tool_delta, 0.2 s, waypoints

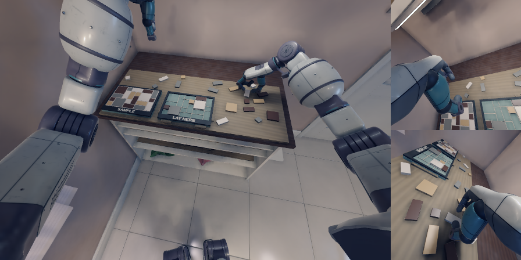R 290 579 640, 0 100 0, -94 1 34, 16, tips 24 33 133, 26 84 135, 9 54 93. L -161 279 620, 0 100 0, 16 0 -99, 33, tips 23 -22 138, 24 -95 140, 9 -54 93. Base. Camera 615, 0 84 55, 100 0 0

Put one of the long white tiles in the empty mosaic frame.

R502502511500500500501t500499500i500500500m500500500 L500500500500500500501t500500500i500500500m500500500 B500500500
